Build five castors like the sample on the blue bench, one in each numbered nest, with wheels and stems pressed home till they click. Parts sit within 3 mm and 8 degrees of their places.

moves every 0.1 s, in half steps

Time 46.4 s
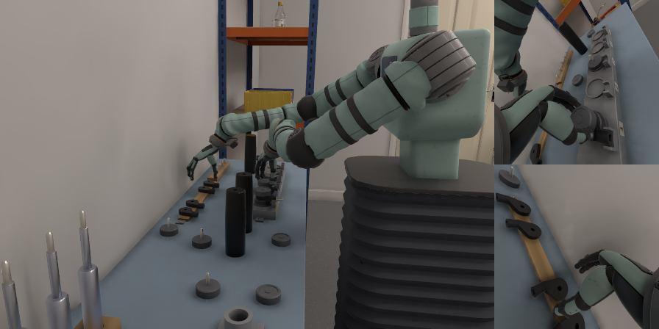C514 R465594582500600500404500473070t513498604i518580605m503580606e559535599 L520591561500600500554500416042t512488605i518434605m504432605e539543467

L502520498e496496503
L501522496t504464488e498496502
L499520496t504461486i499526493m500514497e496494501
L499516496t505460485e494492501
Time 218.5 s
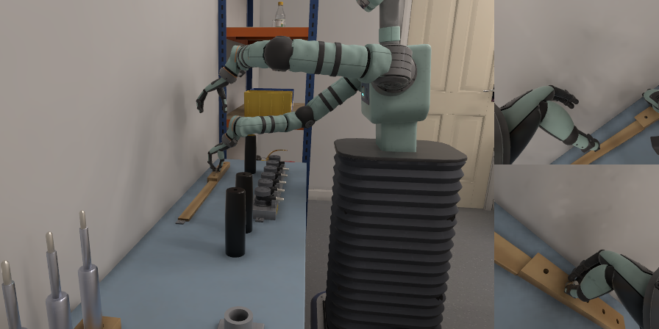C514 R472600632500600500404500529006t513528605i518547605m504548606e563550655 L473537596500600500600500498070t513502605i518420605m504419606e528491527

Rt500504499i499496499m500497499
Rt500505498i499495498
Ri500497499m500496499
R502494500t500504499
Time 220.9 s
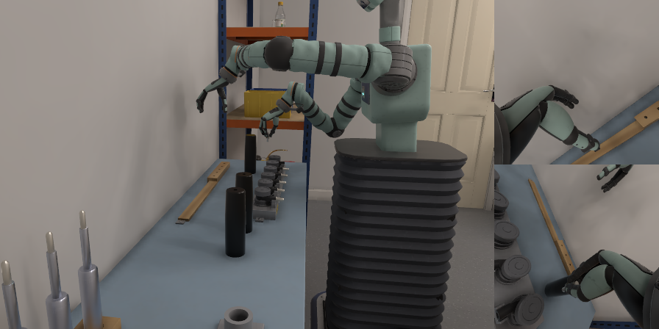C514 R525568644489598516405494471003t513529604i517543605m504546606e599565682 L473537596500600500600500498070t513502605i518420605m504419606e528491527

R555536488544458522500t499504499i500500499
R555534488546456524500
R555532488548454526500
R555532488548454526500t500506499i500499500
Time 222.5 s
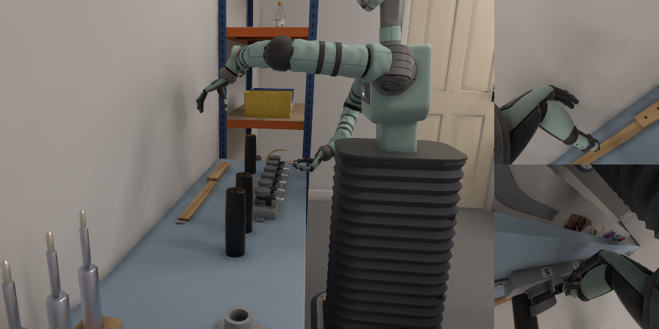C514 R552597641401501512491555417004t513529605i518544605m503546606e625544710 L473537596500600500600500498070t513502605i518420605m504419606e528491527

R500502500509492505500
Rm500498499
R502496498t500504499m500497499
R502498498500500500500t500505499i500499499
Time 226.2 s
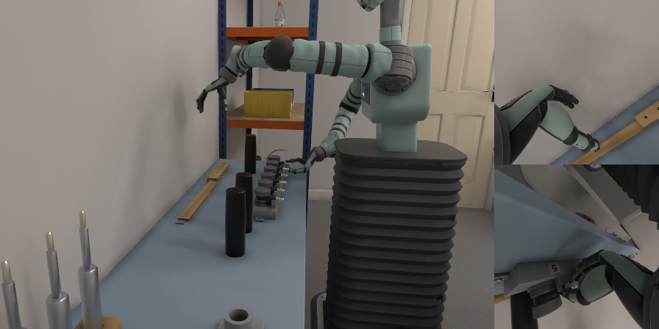C514 R545598641400500509492557418022t513522604i518556605m503557605e620544709 L473537596500600500600500498070t513502605i518420605m504419606e528491527

R518496496i500501500e500498502
R523494495
R520490495
R514490498
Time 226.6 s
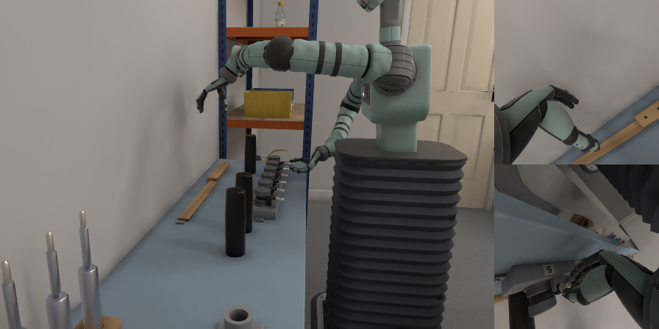C514 R549597640400500509492557418022t513522604i518557605m503557605e621544710 L473537596500600500600500498070t513502605i518420605m504419606e528491527

R508494499
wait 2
Rt500502500i500498500m500498500
R502496498t500505500i500496500m500495500
Ri500496500
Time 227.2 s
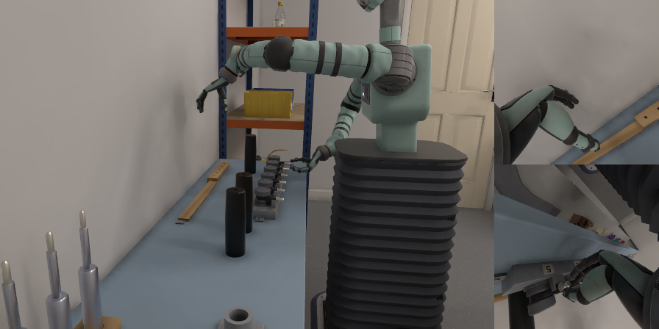C514 R550596640400500509492557418018t513524604i518555605m503555605e622543710 L473537596500600500600500498070t513502605i518420605m504419606e528491527

Rt500504500i500495500m500495500
Rt499504500i500495500m500495500
Rt499504500i500495500m500495500
Rt500504500i500495500m500495500
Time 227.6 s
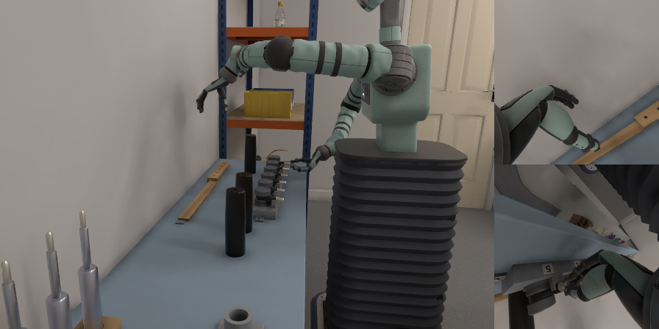C514 R550596640400500509492557418007t513529605i518549605m503549605e622543710 L473537596500600500600500498070t513502605i518420605m504419606e528491527

Rt500505500i500495500m500495500
Rt500505500i500495500m500495500
Rt500505500i500495500m500496500
R500498498t500503499i500497499m500498499
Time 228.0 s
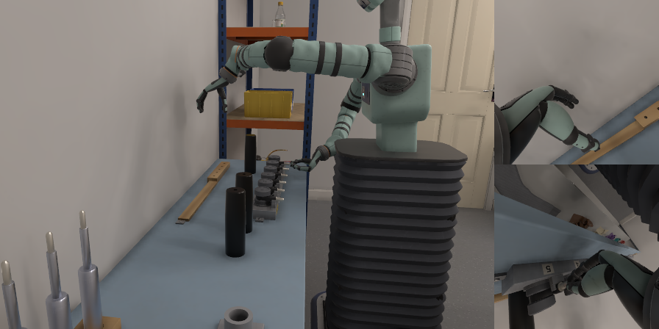C514 R550596640400500509492557418000t513534605i518544606m503543605e622543710 L473537596500600500600500498070t513502605i518420605m504419606e528491527

R492498499t502515494i499489495m501495497
R484498500t504528485i497481490m501490494
R482498501t503524488i497484492m501492496
R480496501t503519490i497486493m500494497
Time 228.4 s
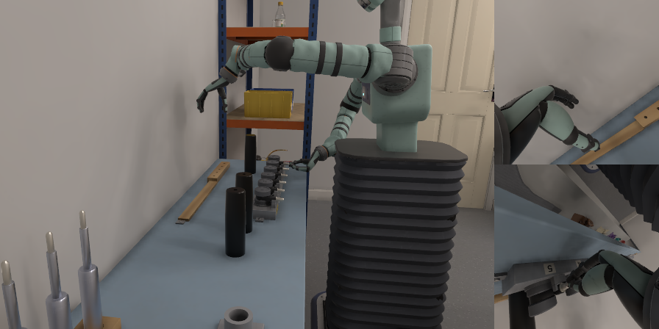C514 R548597640400500509492557418000t512538603i519542605m505540604e621544710 L473537596500600500600500498070t513502605i518420605m504419606e528491527

R484496502t502514494i497489496m499496499
R490498503t502509497i498493497m499498500
R504498501t502503499i499495498m500500501
R516496502t502504499
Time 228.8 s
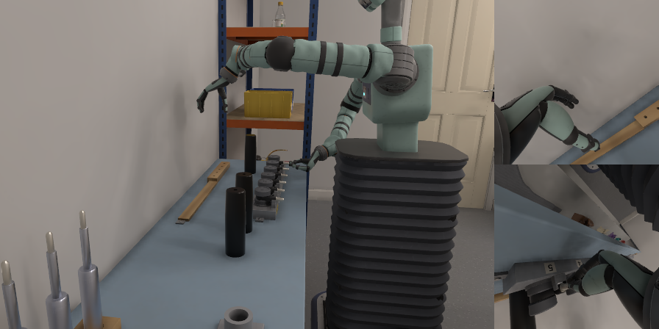C514 R548597641400500509492557418000t511537604i517541605m503539604e621543710 L473537596500600500600500498070t513502605i518420605m504419606e528491527

R516496500
Rt502508498m500499499
hold
hold
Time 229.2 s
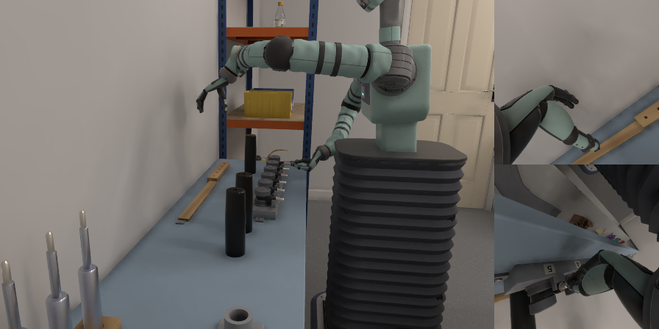C514 R550596641400500509492557418000t511536604i517540605m503540605e623543710 L473537596500600500600500498070t513502605i518420605m504419606e527491527

Ri500497499
hold
hold
Rt502505499i500498499m500499500
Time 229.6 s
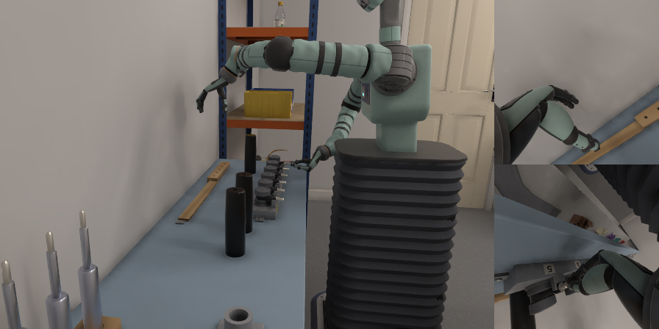C514 R550596641400500509492557418000t511536605i518541605m503541605e623543710 L473537596500600500600500498070t513502605i518420605m504419606e528491527

Rt501501500i500499500m500501501
Rt501501499i501500500
Rt501501499i500501500
hold
Rt501502499i500500499
Rt501503499i500499500m500499500
Rt501504499m500499499
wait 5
Rt500502499i500499499
hold
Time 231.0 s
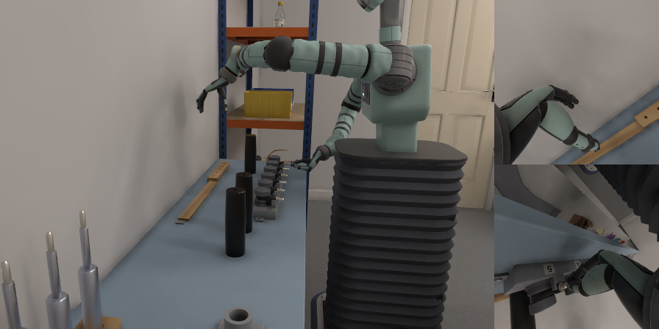C514 R550596641400500509492557418000t512536604i519542605m503541605e623543710 L473537596500600500600500498070t513502605i518420605m504419606e528491527

hold
hold
hold
hold
hold
hold
hold
hold
Rt500502499i501501500
hold
hold
Rt500503499i500501500
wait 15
R508496497t500501499i501503501m500501500
R516492496t499494500i501510502m500507501
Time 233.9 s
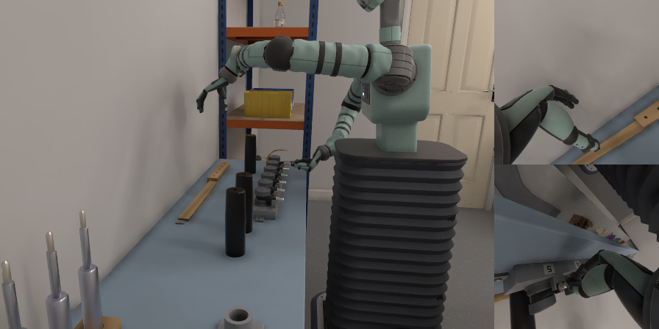C514 R551596641400500509492557418000t511535604i519541605m503541605e623543710 L473537596500600500600500498070t513502605i518420605m504419606e528491527

R524478497t499485500i502517502m500516501
R530462496t500483500i501518501m500513500
R525446494i500515500m500511500
R518436496i499507499
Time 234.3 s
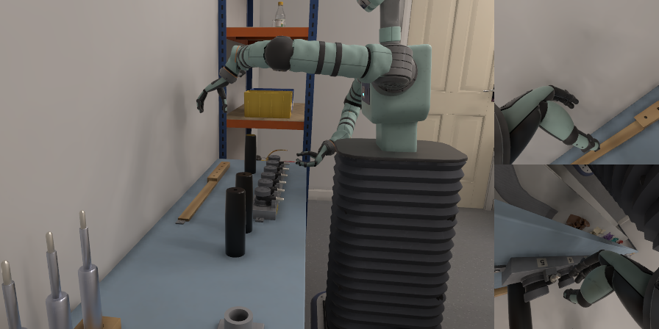C514 R556589640400500510492557418025t511520604i520559607m503556605e626539713 L473537596500600500600500498070t513502605i518420605m504419606e528491527

R512448496t501498501i498502499e496472513
R508468497t501500501
R504484497i499499499
Rt501501500
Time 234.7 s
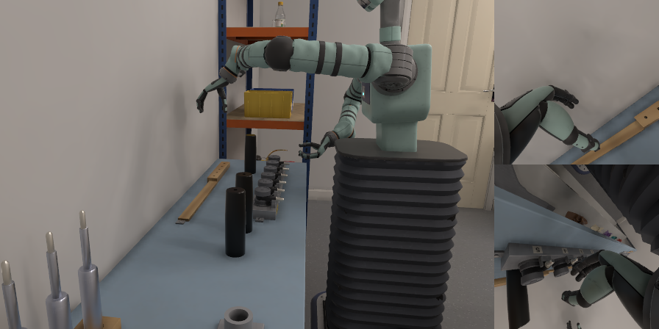C514 R558582640400500509492557418029t512518604i518560606m503559606e626534715 L473537596500600500600500498070t513502605i518420605m504419606e528491527

R502496498
Rt501501500i500499500
hold
hold
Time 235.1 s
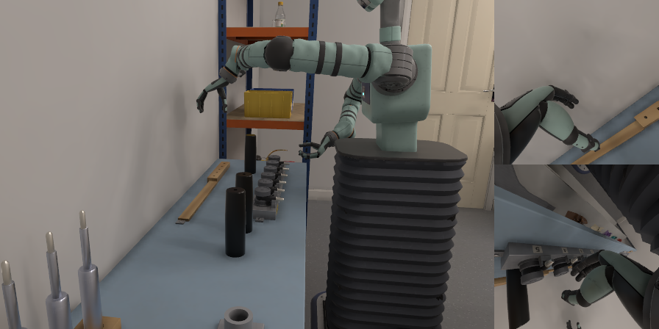C514 R558581640400500509492557418027t513519604i518559605m503559606e626534715 L473537596500600500600500498070t513502605i518420605m504419606e528491527

hold
hold
hold
hold
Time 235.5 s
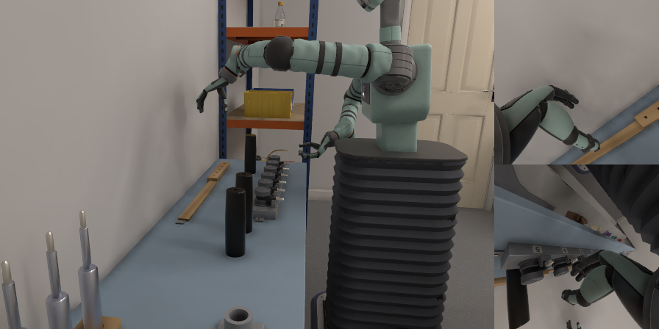C514 R558581640400500509492557418027t513519604i518559605m503559606e626534715 L473537596500600500600500498070t513502605i518420605m504419606e528491527

done
